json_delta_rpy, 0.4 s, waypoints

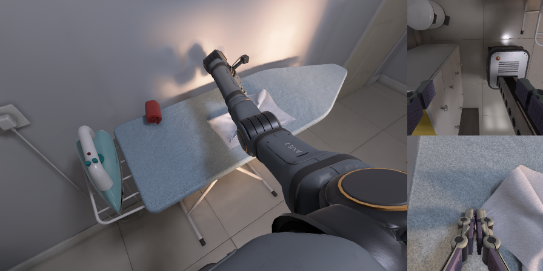R 618 -538 900, -3 -63 -77, -100 3 1, 1. L 402 338 1132, 0 0 -100, 0 -100 0, 106. Camera 120 -39 1436, 54 -33 -77, -52 -85 0

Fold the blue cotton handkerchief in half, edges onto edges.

{"right": {"position": {"x": -29.1, "y": -9.8, "z": 35.5}, "rotation": {"roll": 6.2, "pitch": 2.1, "yaw": 4.8}}, "left": {"position": {"x": 0.4, "y": -1.1, "z": 0.2}, "rotation": {"roll": 0.0, "pitch": -0.1, "yaw": 0.0}}}
